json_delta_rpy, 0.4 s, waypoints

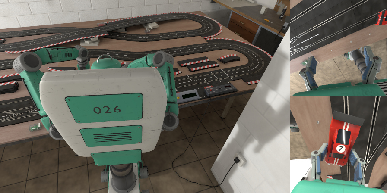R 511 -76 96, -1 0 -100, 99 -12 0, 59. L 470 220 268, 0 0 -100, 0 -100 0, 116. Base. Camera -624 -83 1080, 73 -8 -68, -9 -100 2

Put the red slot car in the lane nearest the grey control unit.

{"right": {"position": {"x": 0.5, "y": 0.5, "z": 0.0}, "grip": 0.42}, "left": {"position": {"x": 0.7, "y": 0.8, "z": -0.5}, "rotation": {"roll": -0.1, "pitch": 0.1, "yaw": 0.0}}, "base": {"forward": 52.5, "left": -110.3, "turn_left": 4.8}}
